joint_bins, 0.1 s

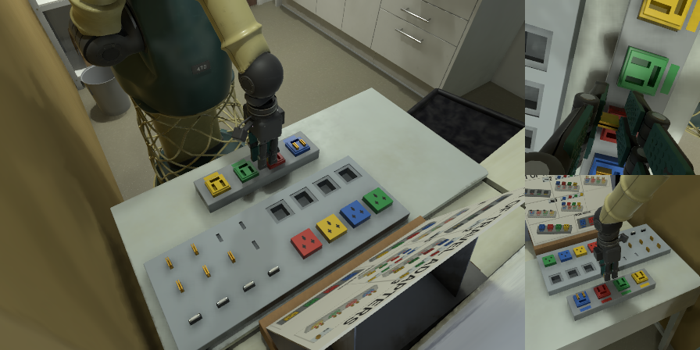R joints 157 -11 17 120 4 -35 109, 588 -29 100, -1 -1 -100, -100 4 1, 21. Torso joints 443. Camera 1062 -315 705, -55 32 -77, 55 84 -4

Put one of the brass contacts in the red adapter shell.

128 126 132 128 128 130 132 1 128
